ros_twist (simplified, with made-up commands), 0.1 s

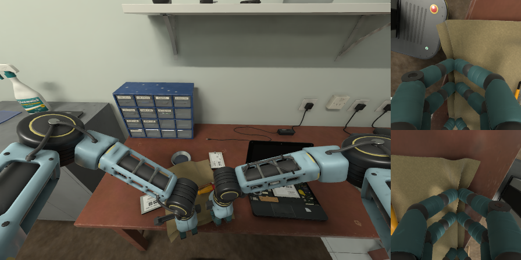R 332 -81 17, 1 0 -100, -96 -29 -1, 0, tips 19 -5 132, 19 9 132, -19 8 132, -19 -7 132. L 296 34 16, 1 0 -100, 95 30 0, 0, tips 19 4 131, 19 -7 131, -19 -7 131, -19 7 132. Base. Camera 139 1 580, 77 1 -63, 2 -100 0

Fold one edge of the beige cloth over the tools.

right_twist: {linear: {x: -0.015, y: -0.005, z: 0.067}, angular: {x: 0.00, y: 0.00, z: 0.00}}
right_gripper: {position: 0.000}
right_thumb: {thumb_x: 0.000, thumb_y: 0.000, thumb_z: 0.000}
right_index: {index_x: 0.000, index_y: 0.000, index_z: 0.000}
right_middle: {middle_x: 0.000, middle_y: 0.000, middle_z: 0.000}
right_ring: {ring_x: 0.000, ring_y: 0.000, ring_z: 0.000}
left_twist: {linear: {x: -0.015, y: -0.004, z: 0.067}, angular: {x: 0.00, y: 0.00, z: 0.00}}
left_gripper: {position: 0.000}
left_thumb: {thumb_x: 0.000, thumb_y: 0.000, thumb_z: 0.000}
left_index: {index_x: 0.000, index_y: 0.000, index_z: 0.000}
left_middle: {middle_x: 0.000, middle_y: 0.000, middle_z: 0.000}
left_ring: {ring_x: 0.000, ring_y: 0.000, ring_z: 0.000}
cmd_vel: {linear: {x: 0.000, y: 0.000}, angular: {z: 0.00}}
